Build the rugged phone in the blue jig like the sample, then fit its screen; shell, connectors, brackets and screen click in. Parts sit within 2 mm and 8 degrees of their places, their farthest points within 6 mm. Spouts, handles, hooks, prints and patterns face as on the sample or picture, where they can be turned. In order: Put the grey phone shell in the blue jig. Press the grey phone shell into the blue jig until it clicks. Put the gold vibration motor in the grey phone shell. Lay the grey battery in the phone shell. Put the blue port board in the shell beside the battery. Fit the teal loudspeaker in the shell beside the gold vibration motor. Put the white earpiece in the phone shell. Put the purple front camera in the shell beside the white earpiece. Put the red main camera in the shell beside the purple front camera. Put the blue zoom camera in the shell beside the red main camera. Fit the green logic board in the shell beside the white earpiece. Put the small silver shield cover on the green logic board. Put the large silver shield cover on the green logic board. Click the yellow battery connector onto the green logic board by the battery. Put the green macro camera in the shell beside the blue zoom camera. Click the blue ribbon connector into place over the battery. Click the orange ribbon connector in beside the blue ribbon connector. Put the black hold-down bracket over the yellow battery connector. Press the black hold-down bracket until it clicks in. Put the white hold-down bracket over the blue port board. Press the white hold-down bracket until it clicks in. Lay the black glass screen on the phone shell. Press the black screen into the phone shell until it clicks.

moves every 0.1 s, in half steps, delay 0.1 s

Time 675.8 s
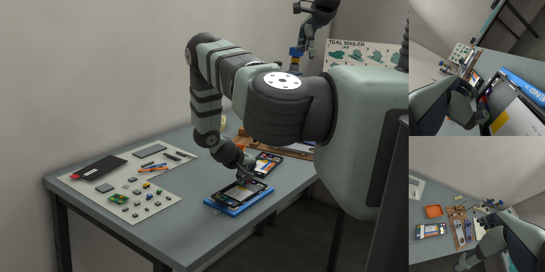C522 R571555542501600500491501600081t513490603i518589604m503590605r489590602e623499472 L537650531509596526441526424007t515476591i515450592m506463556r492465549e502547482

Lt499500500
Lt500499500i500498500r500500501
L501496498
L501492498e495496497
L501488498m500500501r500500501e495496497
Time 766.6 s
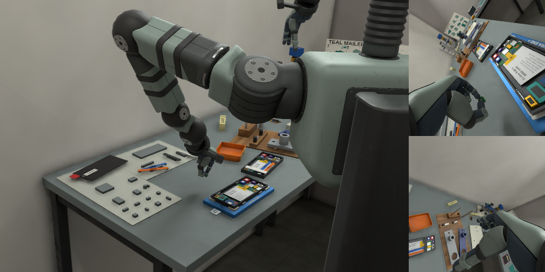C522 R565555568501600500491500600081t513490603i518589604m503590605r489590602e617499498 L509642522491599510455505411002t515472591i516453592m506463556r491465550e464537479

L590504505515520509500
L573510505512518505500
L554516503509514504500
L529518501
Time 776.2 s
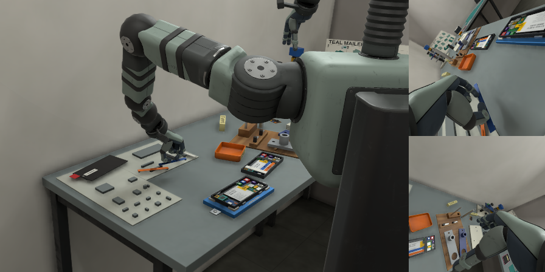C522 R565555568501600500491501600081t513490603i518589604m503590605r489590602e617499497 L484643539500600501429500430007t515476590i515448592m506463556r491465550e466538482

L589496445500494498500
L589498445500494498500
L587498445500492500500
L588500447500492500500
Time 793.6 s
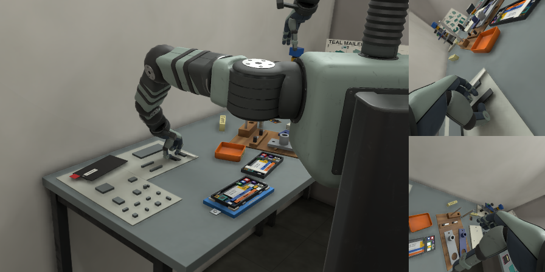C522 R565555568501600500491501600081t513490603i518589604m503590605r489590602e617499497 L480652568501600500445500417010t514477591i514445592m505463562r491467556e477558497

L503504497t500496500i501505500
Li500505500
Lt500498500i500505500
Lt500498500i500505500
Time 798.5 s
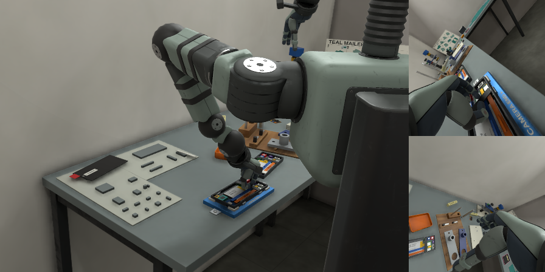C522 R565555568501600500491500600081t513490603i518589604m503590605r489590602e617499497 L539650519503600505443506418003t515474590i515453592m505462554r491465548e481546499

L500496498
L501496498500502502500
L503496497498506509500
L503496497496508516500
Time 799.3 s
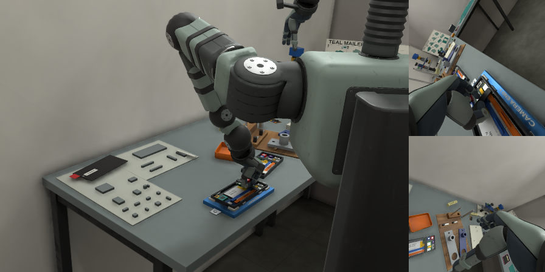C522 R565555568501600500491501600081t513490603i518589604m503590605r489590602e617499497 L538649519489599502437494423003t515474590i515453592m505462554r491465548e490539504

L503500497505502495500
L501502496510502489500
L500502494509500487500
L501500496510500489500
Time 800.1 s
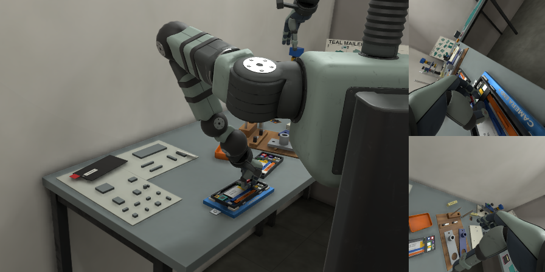C522 R565555568501600500491500600081t513490603i518589604m503590605r489590602e617499497 L539650519496600509436505423003t515474590i515453591m505462554r491465548e484544501

Lt501497499i501503499
Lt500499500i500501500
Lt500501500i500499500
hold
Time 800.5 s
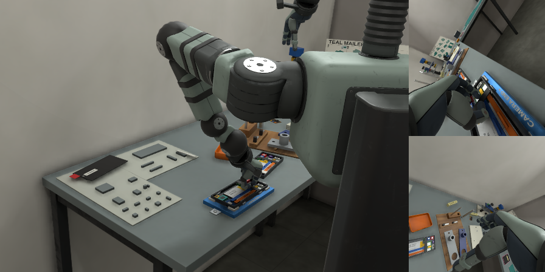C522 R565555568501600500491501600081t513490603i518589604m503590605r489590602e617499497 L539650519497600509436505423003t515474590i516453592m505462554r491465548e484545501

Lt500502500i500498500
Lt500502500i499495500m500501504r500501503
Lt500501500i499495500m500500505r500501504
Lt500499500m500500505r500501505
Lm500500504r500501504
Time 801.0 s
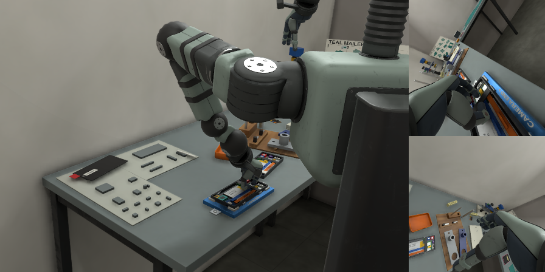C522 R565555568501600500491501600081t513490603i518589604m503590605r489590602e617499497 L539650519496600509436505423007t515476590i515449592m505463557r491465551e484545501

L501496498m500501503
L501494498m500500502
L501492498r500500501
L501490498
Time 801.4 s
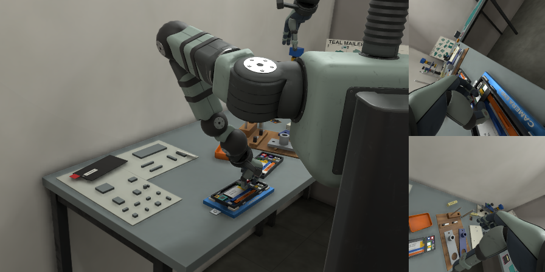C522 R565555568501600500491501600081t513490603i518589604m503590605r489590602e617499497 L539649519496600509436505423007t515475590i515447592m505464561r491466555e484544501

L502492500m500500501
hold
hold
hold
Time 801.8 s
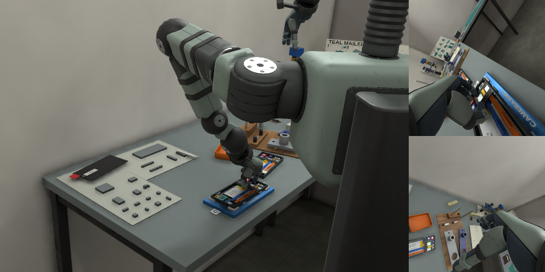C522 R565555568501600500491501600081t513490603i518589604m503590605r489590602e617499497 L539648519496600509436505423007t515475590i515447592m506463562r491466555e484543500

L500498498498490499500
L499498496493480496500t500498499i501503499m500500499r500500499
L499500496493478496500t499499500i500502500m499500500r501500500
L500504498495482497500i500501500
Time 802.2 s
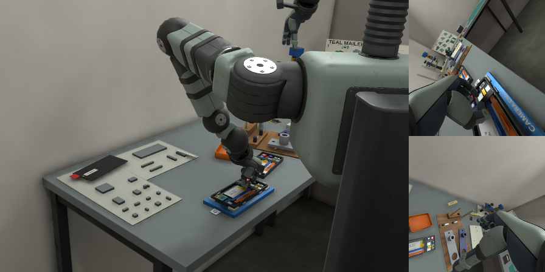C522 R565555568501600500491501600081t513490603i518589604m503590605r489590602e617499497 L538648519498600505444503417005t515474590i515448591m505463562r491466555e484542501

L501504498498490499500t500497499i500503499m500500499r500500499
Lt500501500i500501500m501500500r499500500
Lt500499499i500502499
Lt500500501i500499501m500500501r500500501
hold
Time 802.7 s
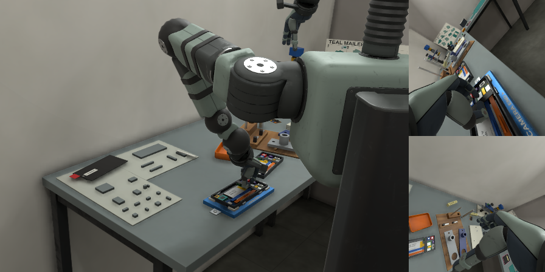C522 R565555568501600500491501600081t513490603i518589604m503590605r489590602e617499497 L538649519498600504449502414003t514473590i515450591m506464562r491466555e485543501

hold
L501504498i500499500
L501508498498500500500
hold
hold
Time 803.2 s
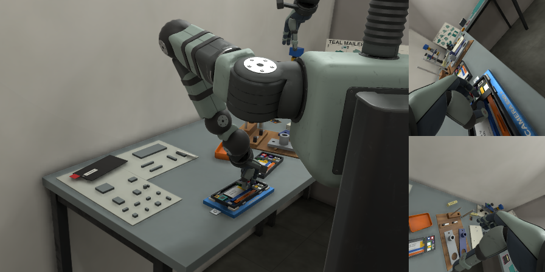C522 R565555568501600500491501600081t513490603i518589604m503590605r489590602e617499497 L538650519498600503449502414004t514472591i515449592m505464562r492466556e485543502

hold
Lt500497500i500504500
Lt500495500i500505500
Li500505500
Lt500499499i500502499
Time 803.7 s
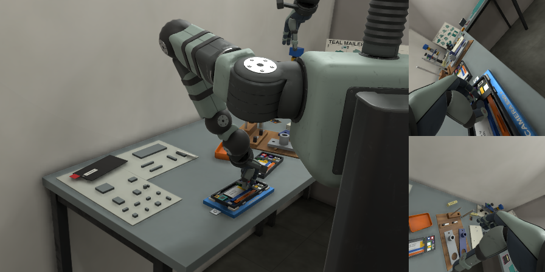C522 R565555568501600500491500600081t513490603i518589604m503590605r489590602e617499497 L538650519498600503449502414001t514471591i515451593m505464562r492466556e485543502

Lt501497497i501504497m500500498r500500498
Lt501496497m500500497
Li501505497r500500497
Lm500500497
Lr500500498
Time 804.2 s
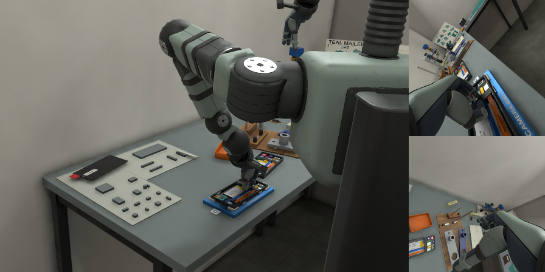C522 R565555568501600500491501600081t513490603i518589604m503590605r489590602e617499497 L538650519498600503449501414002t515471591i515451592m505463560r492466553e485543502

L501498498t500495498m500500497r500500498
L503494497500502502500
L503494497495506505500m500500497r500500498
L504494499489512507500
L504494499487512507500
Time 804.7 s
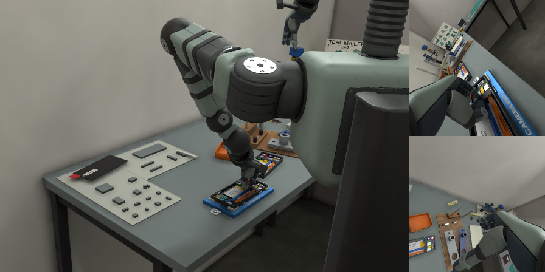C522 R564555568501600500491501600081t513490603i518589604m503590605r489590602e617499497 L538649519497600501447499415002t514471591i515451592m505463556r492466550e487542502

L504496499490512509500m500499499r500499499
L501496498493508506500
L501498498
hold
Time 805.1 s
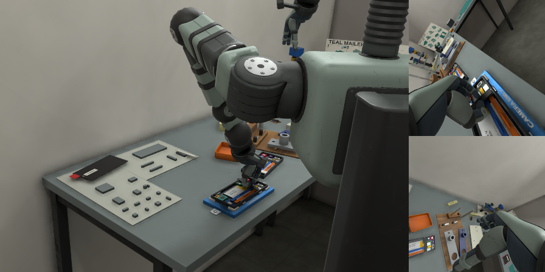C522 R565555568501600500491501600081t513490603i518589604m503590605r489590602e617499497 L538649519491599494441490420002t514471591i515451592m505463554r492465549e491536504

hold
hold
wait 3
L503500497
hold
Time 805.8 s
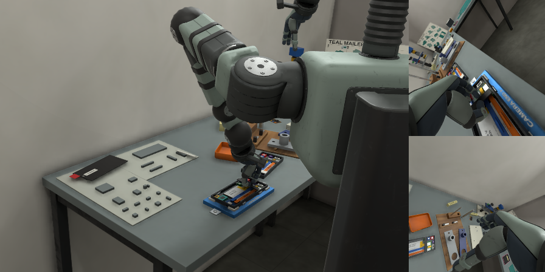C522 R565555568501600500491501600081t513490603i518589604m503590605r489590602e617499497 L538649519491599494440490420002t514471591i515451592m505462554r492465549e491536504

hold
hold
L500502500500500498500
L500504500499498496500
hold
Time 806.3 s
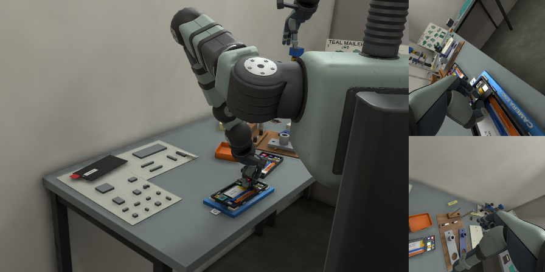C522 R565555568501600500491501600081t513490603i518589604m503590605r489590602e617499497 L538649519492599494440490420002t514471591i515451592m505462554r492465549e491537504

L503502497501500498500
L503502497505500495500
L501500498508500490500
L501500496511502487500
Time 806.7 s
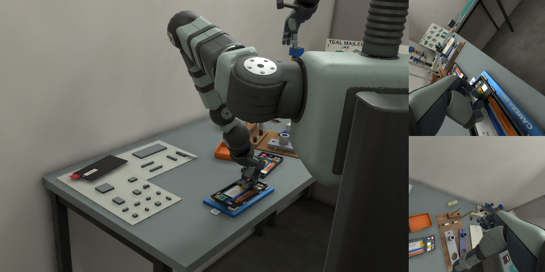C522 R565555568501600500491501600081t513490603i518589604m503590605r489590602e617499497 L538650519495600495441493420002t514472591i515451592m505462554r492465549e489539503

L499502496512500489500
L500502498507500494500
hold
hold
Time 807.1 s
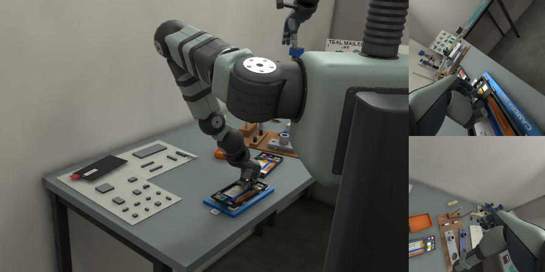C522 R564555568501600500491500600081t513490603i518589604m503590605r489590602e617499497 L538650519503600502441503420002t514471591i515451592m505462554r492465549e483544500

hold
Lt501496498i500503499r500499499
Lt500499500i500501500r500499500
Lt500501500i500499500r500501500
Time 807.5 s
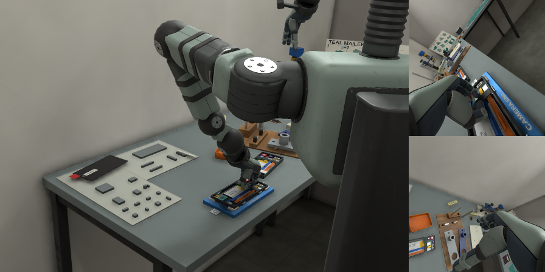C522 R565555568501600500491501600081t513490603i518589604m503590605r489590602e617499497 L538650519503600502440503420002t514471590i515451592m505462554r492465549e482544500

Lr500501501
Lt500502500i500499500
Li500498500
Lt500502500i500498500
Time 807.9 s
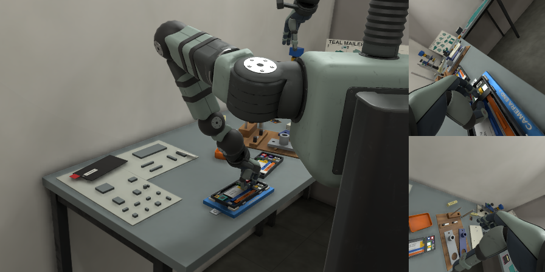C522 R565555568501600500491501600081t513490603i518589604m503590605r489590602e617499497 L538650519503600502440503420004t514473590i515450592m505462554r492466549e482544500

Li499498500m500500502r500500501
Lm500501505r500501504
L501496498i500499500m500501506r500501505
L501494498m500500505e493496496
L501490498m500500503r500500502
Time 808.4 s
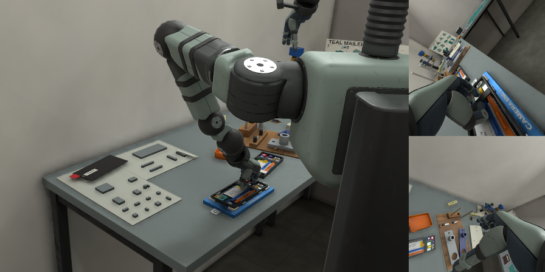C522 R565555568501600500491501600081t513490603i518589604m503590605r489590602e617499497 L538650519503600502440503420006t514474590i515447592m505464559r492467553e482544500

L501490498m500500502r500500501
L501494498
Lr500500501
hold
hold
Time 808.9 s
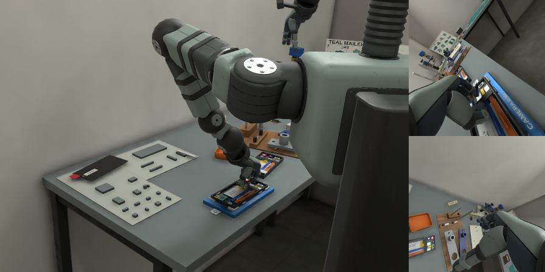C522 R565555568501600500491500600081t513490603i518589604m503590605r489590602e617499497 L538649519503600502440503420007t514475590i515447592m505464562r492467555e481543499

L499500496497500503500t500497500i500504500
L497500495493500504500t501495500i501505500
L497500495493500506500i501505500
L497502495495500505500i500503500
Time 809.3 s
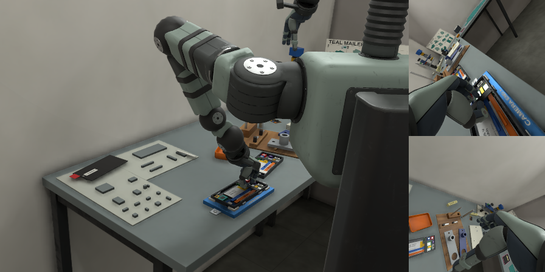C522 R565555568501600500491501600081t513490603i518589604m503590605r489590602e617499497 L537649518501600498440499420001t514471590i516451592m505464562r492467555e482541499

L499504496497500503500t500498500
L500508498t500501499i500501499
L501512498t500498498i501504498m500500499r500500499
L501516496t501495497i501506497m500500497r500500497
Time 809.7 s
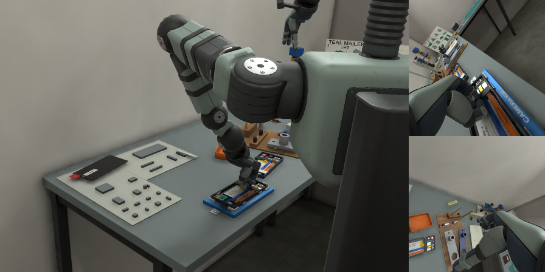C522 R565555568501600500491500600081t513490603i518589604m503590605r489590602e617499497 L537650518499600497441497420000t515470590i516454590m506464562r492467555e484541500

L499516496t501493497i501506498
L498518492i501505499m500500497r500500497
L499518494499500502500m500500497
L498516492i500503501r500500498
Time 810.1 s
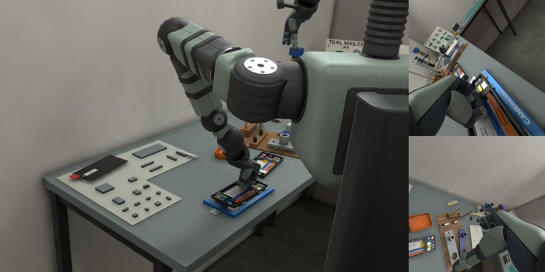C522 R565555567501600500491500600081t513490603i518589604m503590605r489590602e617499497 L537651518500600497441498419000t515468589i517458587m506463558r492466552e484542501

Lm500500497r500500498
hold
L498514492r500500498
L498506492t501497499i500499503m500500501r500499500
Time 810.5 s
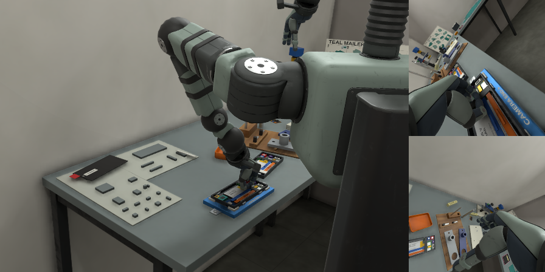C522 R565555568501600500491500600081t513490603i518589604m503590605r489590602e617499498 L537651518500600497441497419000t515469589i517459587m506463555r492466550e484542501

L499496494t500501501i498493504m500500502r500500504
L499488494t500505501i498490504m500500506r500500506
L501484496i498490503
L501488496t500504501m500500502
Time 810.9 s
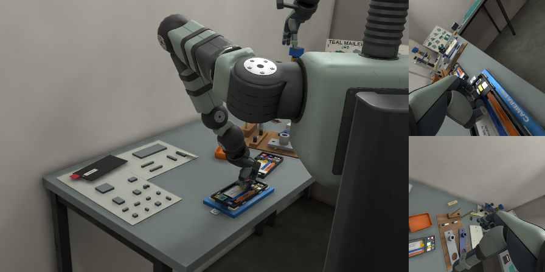C522 R565555568501600499491501600081t513490603i518589604m503590605r489590602e617499497 L537649518499600496441496420001t515471590i515451591m506464559r492466554e484540500

L501494498m500500502r500500501
hold
hold
L496488507t500502500i500499500
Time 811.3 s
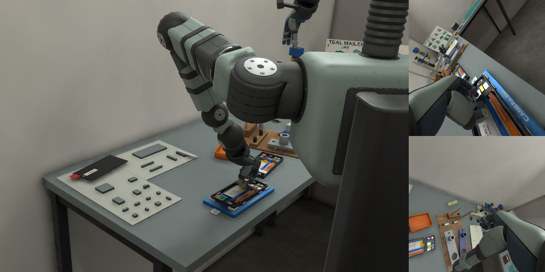C522 R565555568501600500491500600081t513490603i518589604m503590605r489590602e617499497 L537648518499600496441496420005t515473590i515447591m506464562r492466555e484539500

L486480518499498502500t500505500i500496500
L470482538497494505500t499506501i499495500
L455486559496492507500t499504500
L444488574494490510500t500502500
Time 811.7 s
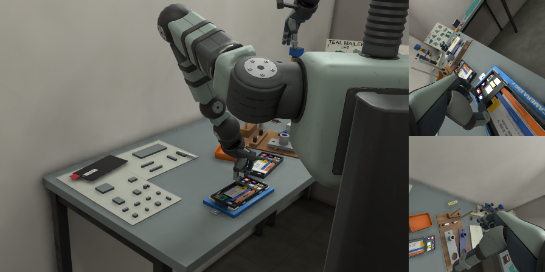C522 R565555568501600500491500600081t513490603i518589604m503590605r489590602e617499497 L531645524496600495443494418013t514478591i514443592m506464562r492466555e485535499

L439490579492490510500
L438492581492490510500
L438494581494490510500
L437498579494490510500
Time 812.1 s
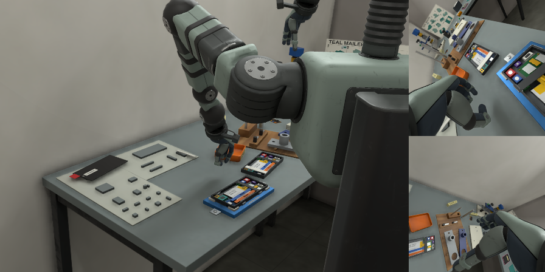C522 R565555568501600500491501600081t513490603i518589604m503590605r489590602e617499497 L517644543490599488450485415014t514479591i514442592m506464562r492466555e487530499

L437500579494490510500
L439504579494490510500
L437506579492490510500
L441508577492490508500
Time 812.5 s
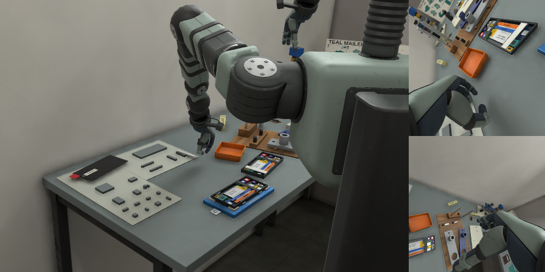C522 R565555568501600500491500600081t513490603i518589604m503590605r489590602e617499497 L503645561484597482458477412014t514479591i514442592m506464562r492466555e491535503

L444512572494490508500
L455518559498492507500
L471522540499494504500
L486522518
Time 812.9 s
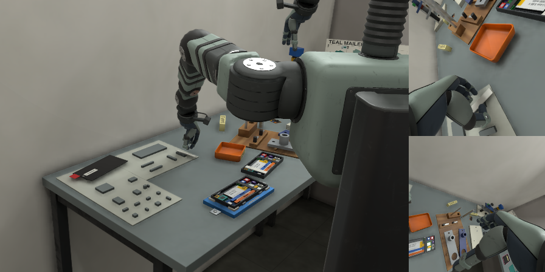C522 R565555568501600500491501600081t513490603i518589604m503590605r489590602e617499497 L491649575480595476465470411014t514479591i514442592m506464562r492466555e497549509

L497518503500500502500
L500510498
hold
hold
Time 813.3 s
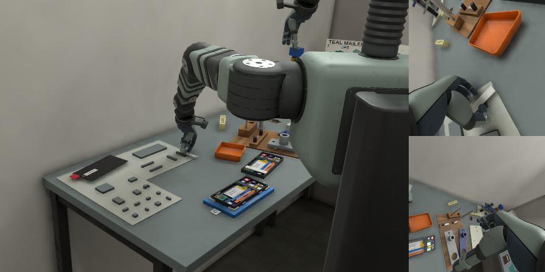C522 R565555568501600500491500600081t513490603i518589604m503590605r489590602e617499497 L490653577480595475466470411014t514479591i514442592m506464562r492466555e499557509

L503496497
Lt500498500i500502500
L501500498t500495500i501505500
L501504498500498502500
L501504498i500505500
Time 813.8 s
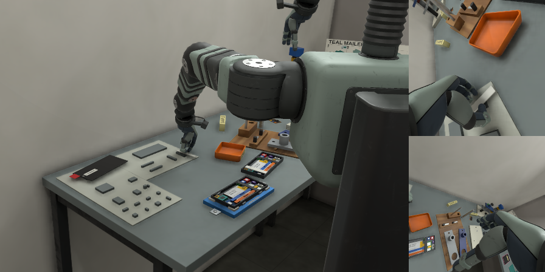C522 R565555568501600500491501600081t513490603i518589604m503590605r489590602e617499497 L490653577480595476466470411011t514478591i514444592m506464562r492466555e499557509

Lt500498500i500505500
Li500505500
Lt500498500i501505500
Lt500501499i500501499
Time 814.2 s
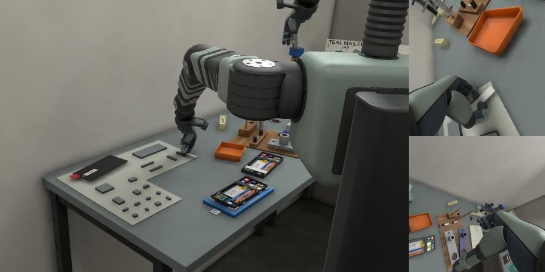C522 R565555568501600500491501600081t513490603i518589604m503590605r489590602e617499497 L490654577479595475467470411005t514474591i515450592m506464562r492466555e499558510

Lt501498498i501503498m500500499r500500499
Lt501497498m500500497r500500497
Lt501496498i501504498
Lm500500497r500500498
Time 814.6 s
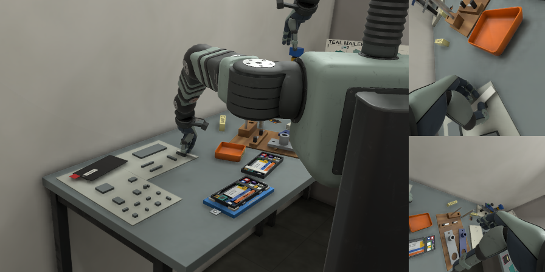C522 R565555568501600500491501600081t513490603i518589604m503590605r489590602e617499497 L490654577479595475467470411005t515475590i515450592m506464561r492466554e499558510

Lt500496498m500500497r500500498
Lr500500498
Lm500500497r500500498
L503496495
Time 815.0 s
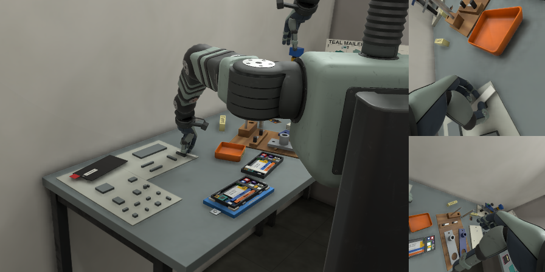C522 R565555568501600500491501600081t513490603i518589604m503590605r489590602e617499497 L490654577479595475467470411005t515475590i516450592m506464557r492466551e499558510

Lm500499498r500499498
L501496496
hold
hold
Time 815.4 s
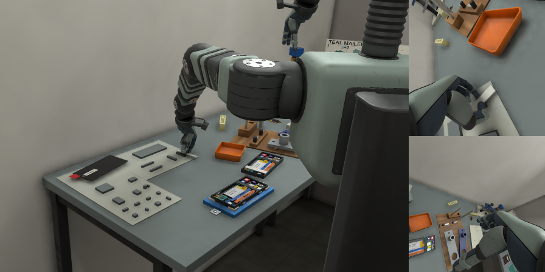C522 R565555568501600500491501600081t513490603i518589604m503590605r489590602e617499497 L490654577479595475467470411006t515475590i516450592m506463554r492465549e499558509

hold
L503480497
L504462493
L514454472502504500500
L525458444503506497500e468422479
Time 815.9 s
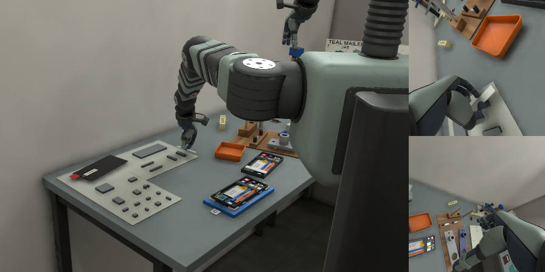C522 R565555568501600500491501600081t513490603i518589604m503590605r489590602e617499497 L490649576479595476466470411006t515475590i516450592m506463554r492465549e498553509

L534466421505508495500
L541478409505510495500
L544486405505510495500
L544490403507510494500
